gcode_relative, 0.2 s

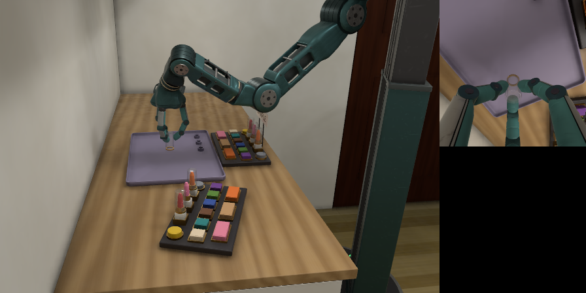R 531 274 104, 1 -1 -100, -84 54 -1, 17, tips 0 -16 152, 15 9 152, -15 9 152. Base. Camera 90 1280 510, 25 -89 -37, -96 -28 2

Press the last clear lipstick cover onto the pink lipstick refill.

G91 G1 X-26.6 Y42.6 Z11.9 A0.1 B0.5 C6.9 S2.2
